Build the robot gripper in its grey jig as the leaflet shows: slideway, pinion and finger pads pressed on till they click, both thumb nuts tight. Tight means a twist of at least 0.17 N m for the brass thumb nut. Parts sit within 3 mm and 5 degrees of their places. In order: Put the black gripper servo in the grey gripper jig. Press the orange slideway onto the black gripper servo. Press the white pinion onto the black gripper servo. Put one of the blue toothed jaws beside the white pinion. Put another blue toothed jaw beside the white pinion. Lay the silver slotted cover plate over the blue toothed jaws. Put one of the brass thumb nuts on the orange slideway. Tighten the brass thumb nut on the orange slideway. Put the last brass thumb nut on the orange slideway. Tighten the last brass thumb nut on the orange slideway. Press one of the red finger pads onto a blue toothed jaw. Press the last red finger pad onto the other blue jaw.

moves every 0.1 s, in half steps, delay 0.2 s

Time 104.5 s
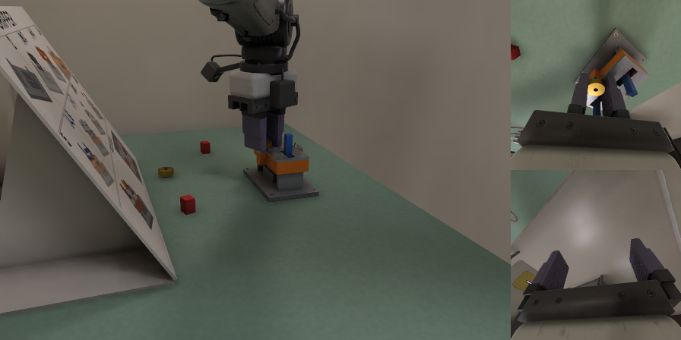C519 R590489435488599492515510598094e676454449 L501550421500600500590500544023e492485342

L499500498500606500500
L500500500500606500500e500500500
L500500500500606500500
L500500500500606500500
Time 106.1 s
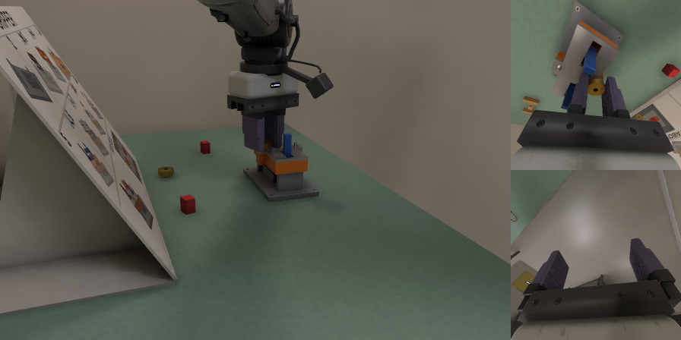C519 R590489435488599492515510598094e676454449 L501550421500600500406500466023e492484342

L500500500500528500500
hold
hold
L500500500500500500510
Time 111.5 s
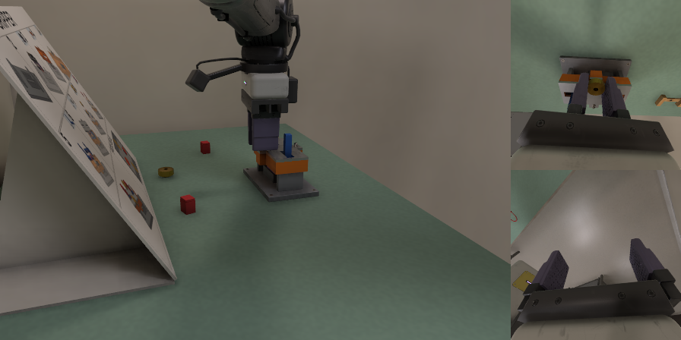C519 R590489435488599492515510598094e676454449 L501550421500600500501500600024e492485342

L502500499500600500500
L502500499500600500500
L500500500500602500500e501494502
L500500500500600500500
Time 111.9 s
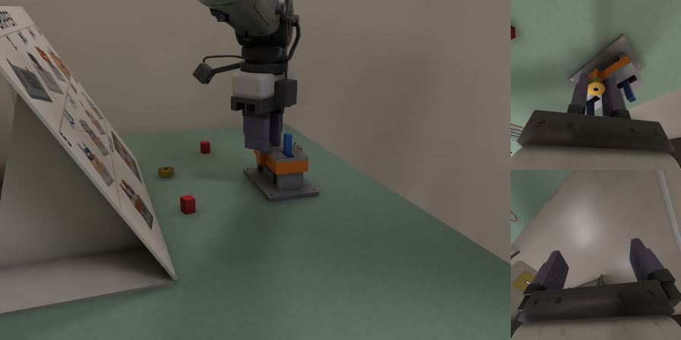C519 R590489435488599492515510598094e676453449 L501550421500600500570500571024e492485342

L500500500500600500500
L499500498500600500500
L499500498500600500500
L500500500498600501500e500498500
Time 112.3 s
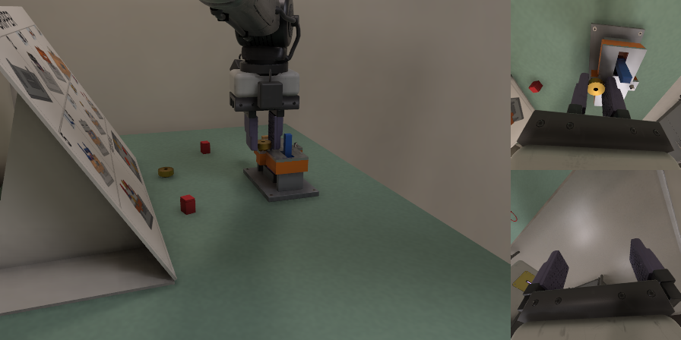C519 R590489435488599492515510598094e676454449 L501550421500600501600500502024e492485342

L500500500498600501500
L500500500500602500500
L499500498500602500500e501496502
L499500498500600500500
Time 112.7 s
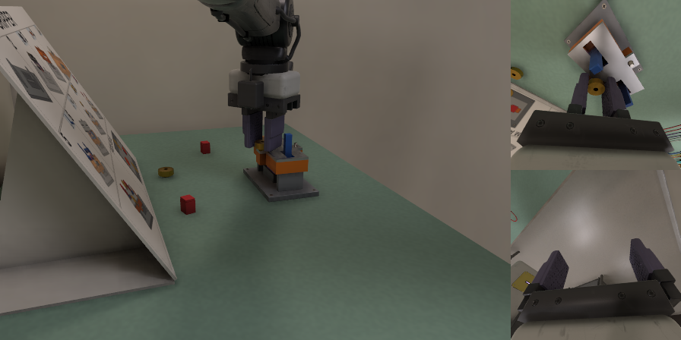C519 R590489435488599492515510598094e676453449 L501550421500600500566500425024e492485342

L500500500498600501500
L500500500498600501500
L500500500500600500500
L500500500500590500500
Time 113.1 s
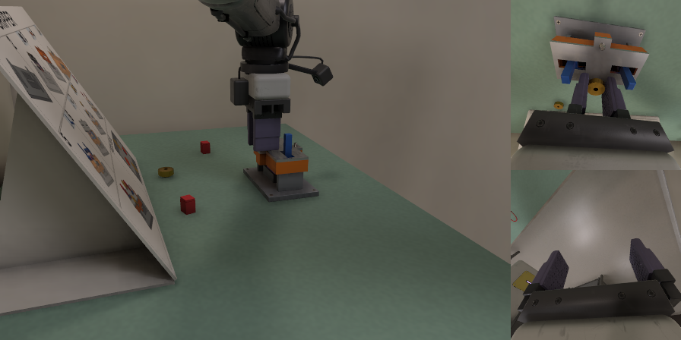C519 R590489435488599492515510598094e676454449 L501550421500600500496500400024e492485342

L499500498500574500500e500496500
L499500498500566500500
L500500500498566501500
L500500500498566501500
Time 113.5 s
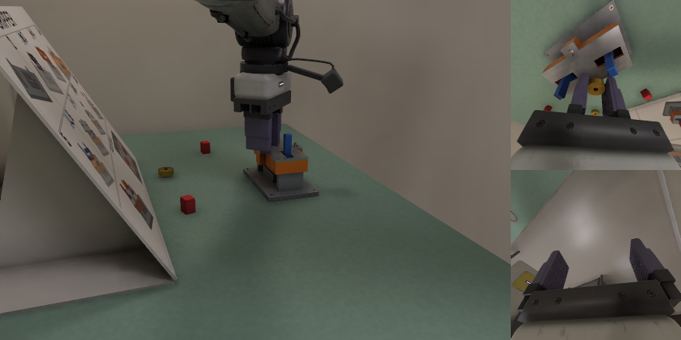C519 R590489435488599492515510598094e676453449 L501550421500600501443500418024e492485342

L500500500500564500500
L499500498500544500500
L500500500500520500500
L500500500
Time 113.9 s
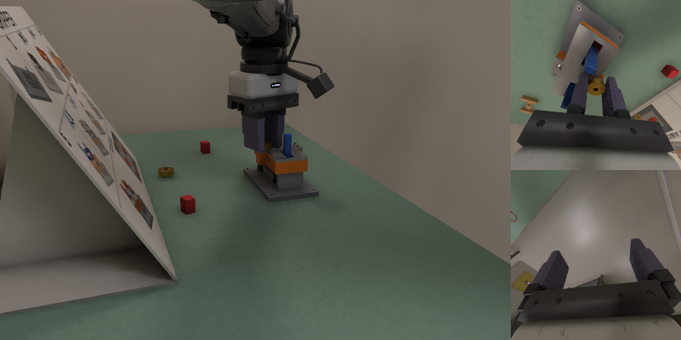C519 R590489435488599492515510598094e676453449 L501550421500600500417500445024e492485342

hold
L500500500500502500500
L500500500500518500500
L500500500500540500500e501494502
L500500500500550500500
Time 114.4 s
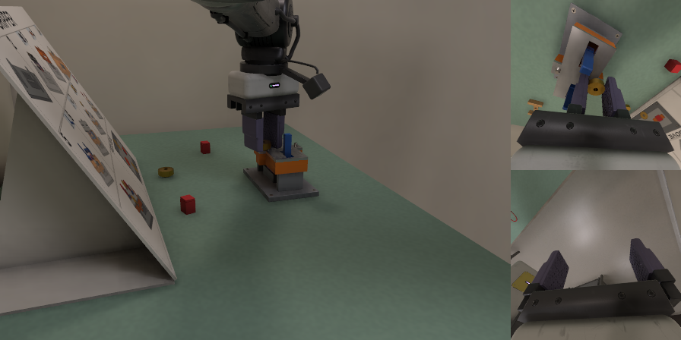C519 R590489435488599492515510598094e676453449 L501550421500600500415500447024e492485342

L500500500500552500500
L500500500500536500500
hold
hold
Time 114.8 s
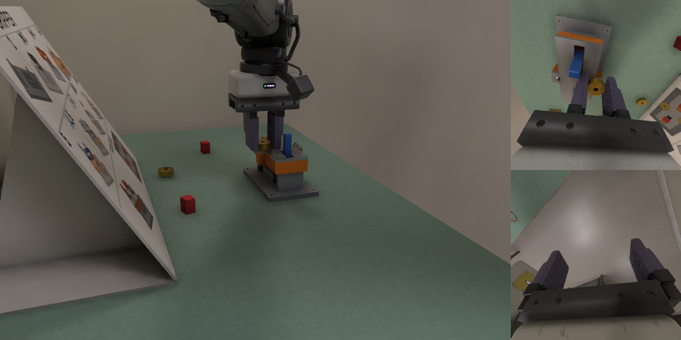C519 R590489435488599492515510598094e676453449 L501550421500600500402500479024e492485342

hold
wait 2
L500500500500502500510
hold
hold
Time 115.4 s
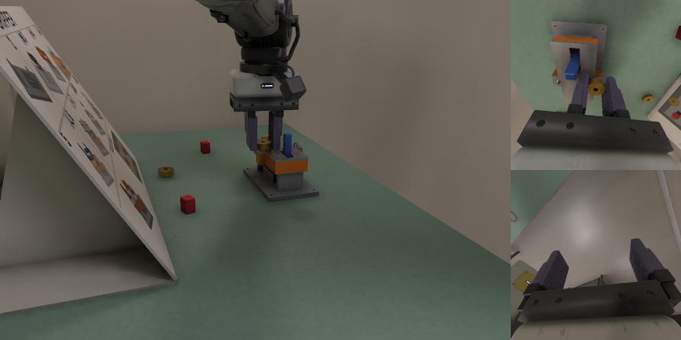C519 R590489435488599492515510598094e676453449 L501550421500600500402500482023e492485342

hold
hold
hold
L500480500500500500510
L497462499501496502500
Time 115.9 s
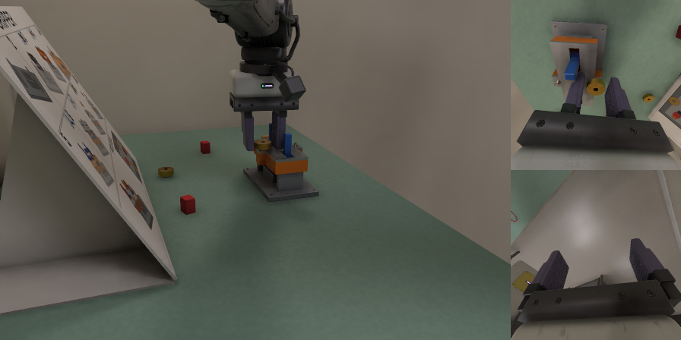C519 R590489435488599492515510598094e676453449 L501550421500600500401500483038e492485342

L481456507506474506500
L461460513512450509500
L449472516518436510500
L443486517521428508500e498496489
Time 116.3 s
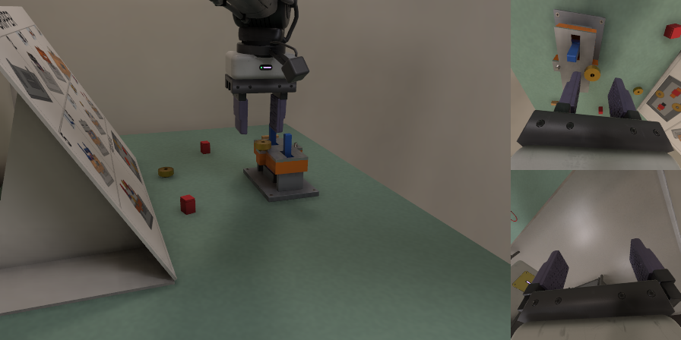C519 R590489435488599492515510598094e676453449 L496541422494600506409497458043e491483339

L440494517519424505500e500494496
L440498517516424500500
L441504518514424496500
L445510516511424491500
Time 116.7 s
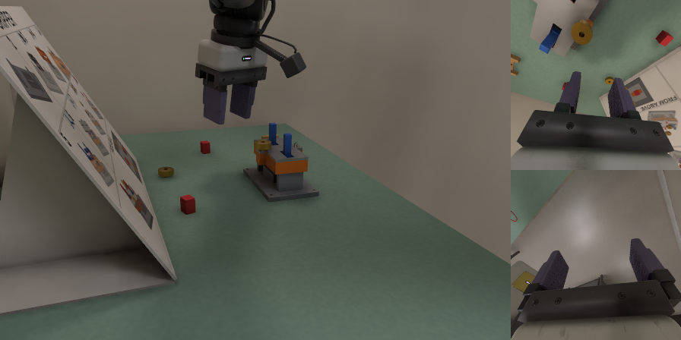C519 R590489435488599492515510598094e676453449 L482540426486598513447504415043e491482339

L445516514506422487500
L444520512503424485500
L447528513497426483500
L451538511492430482500e515516561
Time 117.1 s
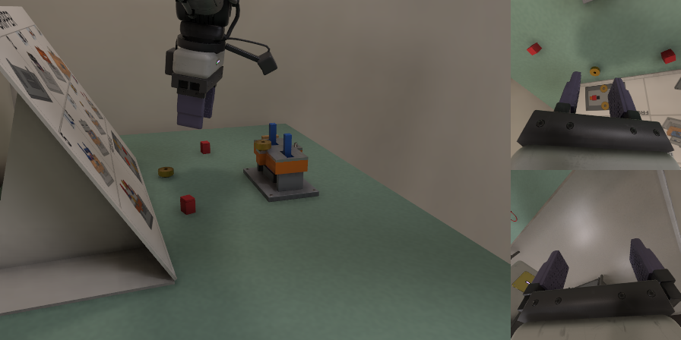C519 R590489435488599492515510598094e676453449 L470544429490599509504510401043e492484345

L459552510490440483500e519520563
L469560507493454488500
L483556503496474493500
L494546501
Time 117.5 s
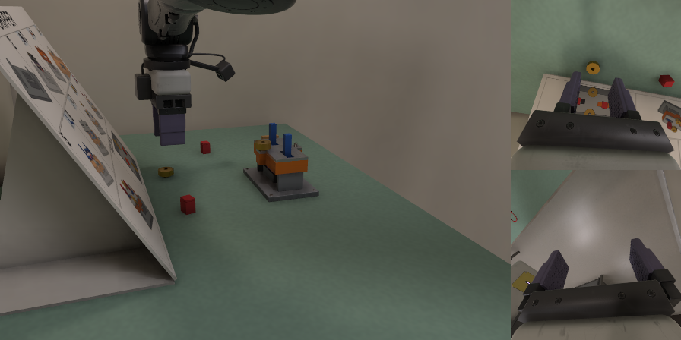C519 R590489435488599492515510598094e676453449 L462555431499600501545501411043e496489358

L498526501498498501500
hold
hold
hold
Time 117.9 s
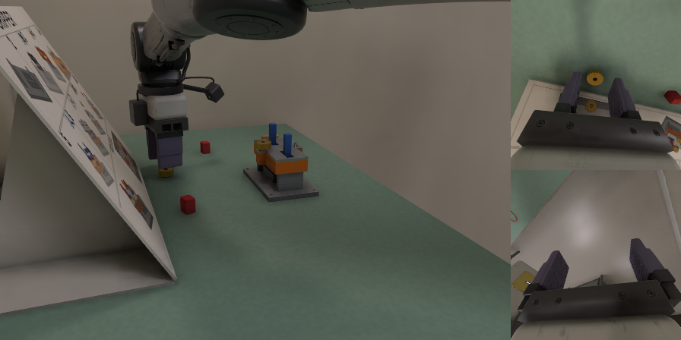C519 R590489435488599492515510598094e676453449 L461560431500600499547500412043e497493361

L500510500
L500520500502502499500
L500522500
L500520500
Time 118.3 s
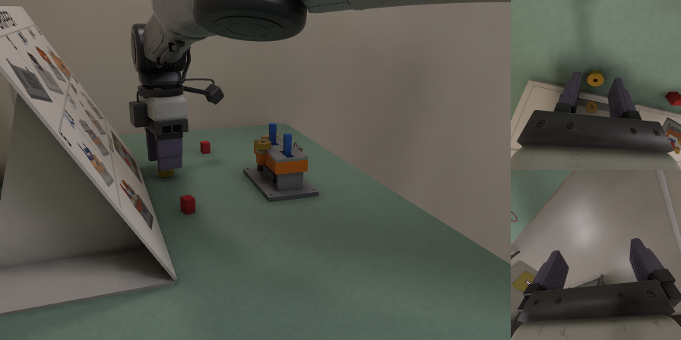C519 R590489435488599492515510598094e676453449 L461562431500600500546500411043e497494361

L501512502
hold
L500500500
hold
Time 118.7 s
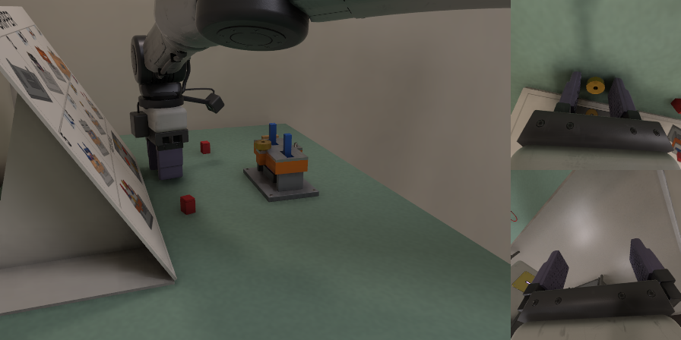C519 R590489435488599492515510598094e676453449 L461565431500600500546500411043e498495362

L500500500500500500460
L500500500500500500460
L500500500500500500460
L500500500500500500460
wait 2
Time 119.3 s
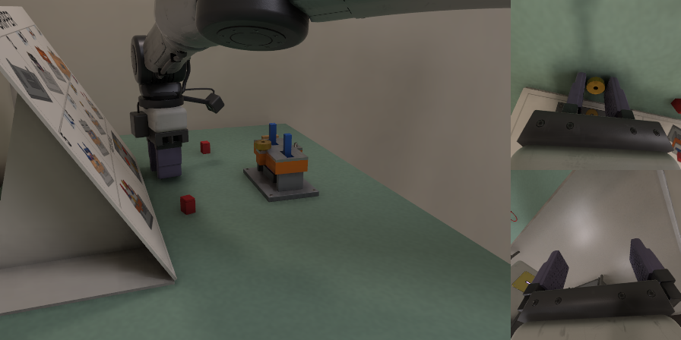C519 R590489435488599492515510598094e676453449 L461565431500600500546500411024e498495362

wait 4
L500492500
L500480500500498500500
L504456500502488503500
L513434499506472506500
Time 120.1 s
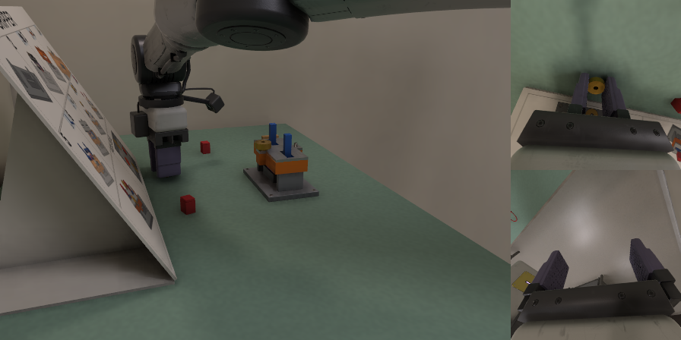C519 R590489435488599492515510598094e676453449 L461564431500600500546500411023e498494361

L524432497512452509500
L533440497518434510500
L540454497521426508500
L543464498525424506500e489478453
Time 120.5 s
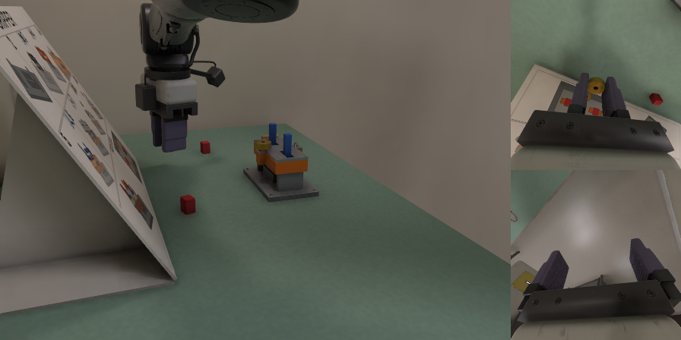C519 R590489435488599492515510598094e676453449 L466549431492599508573511433023e494486351

L540472497524424502500e492482463
L542476496524424497500
L542480496525424495500
L545484497524424490500
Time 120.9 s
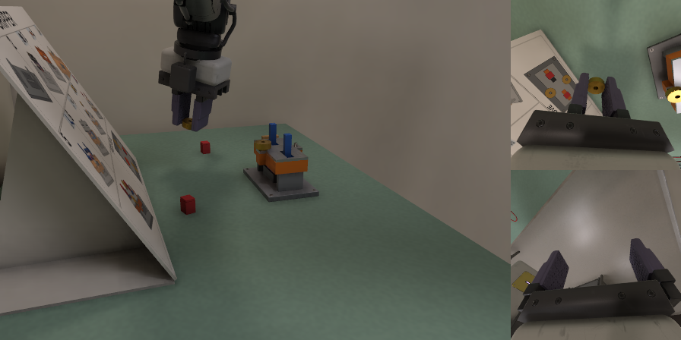C519 R590489435488599492515510598094e676453449 L474543430482597517596521479023e492483342

L544488495522426487500
L544490495520424483500
L544492495518424480500e500496496
L545492494515424477500e500496500
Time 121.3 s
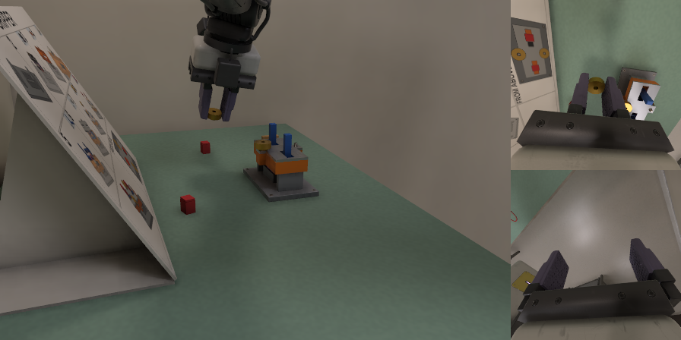C519 R590489435488599492515510598094e676453449 L485539429478595523589510545023e491483338

L545494494512424477500e501494506
L545498494508426474500e502498511
L547500493504424475500e502502511
L546504491501424474500e503500517
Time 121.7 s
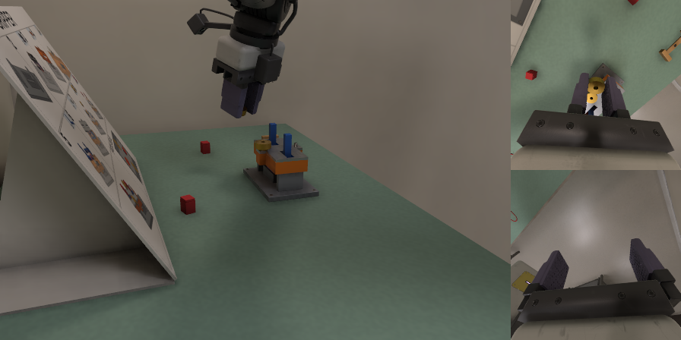C519 R590489435488599492515510598094e676453449 L494538428481596521556493583023e491482339

L546506491497426476500
L546506491494426478500
L544510492491426480500
L540514493489432481500
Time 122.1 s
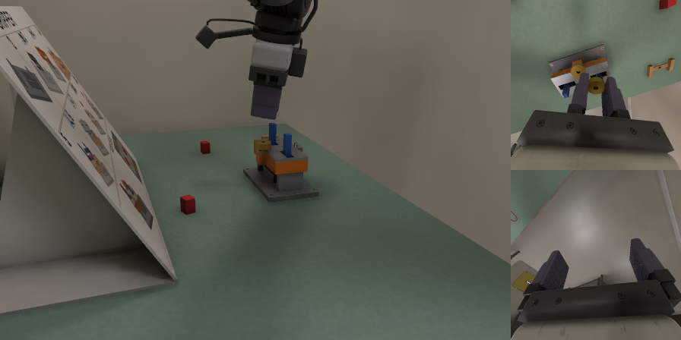C519 R590489435488599492515510598094e676453449 L505539426490599513500487599023e492482342

L535522493489442486500
L527528495489454490500
L515530498494474494500
L503526498
